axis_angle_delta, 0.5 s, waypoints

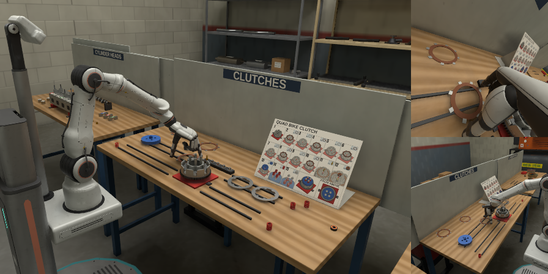R 619 -9 48, 0 0 -100, 79 -62 0, 92, tips 21 -10 177, 21 143 178, 9 62 105, -14 57 94, -30 56 85. Base. Camera -361 -1243 755, 62 69 -36, 75 -66 2

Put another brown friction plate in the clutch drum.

position: 1.9 0.9 0.5; rotation: -0.01 0.00 -1.00 39.0; gripper: 9.2; thumb: -0.1 0.0 0.0; index: 0.0 0.0 0.0; middle: 0.0 0.0 0.0; ring: 0.0 0.0 0.0; little: 0.0 0.0 -0.1
base: 0.0 0.0 0.0
